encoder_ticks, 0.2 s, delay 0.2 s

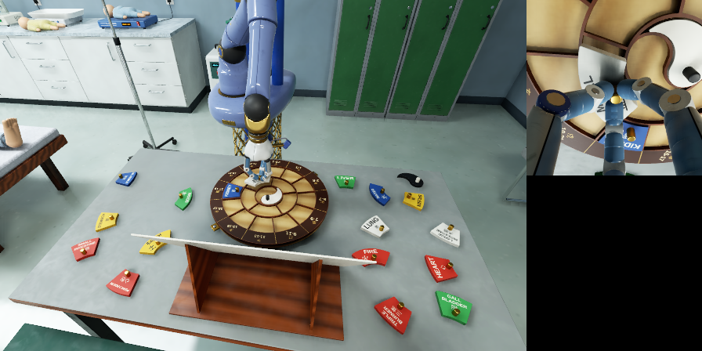R joints -52 46 -24 104 29 37 11, 446 259 58, 0 0 -100, 100 0 0, 7, tips 0 -9 146, 11 6 146, -11 6 146. Torso joints 577. Base. Camera 1088 535 659, -70 -29 -65, -35 93 -3
1453,2566,1775,3229,2378,2465,2173,7,0,-9,146,11,6,146,-11,6,146,577,0,0,2048

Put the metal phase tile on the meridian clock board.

1457,2568,1780,3231,2380,2457,2167,0,0,-1,142,0,1,140,-1,1,140,577,0,0,2048
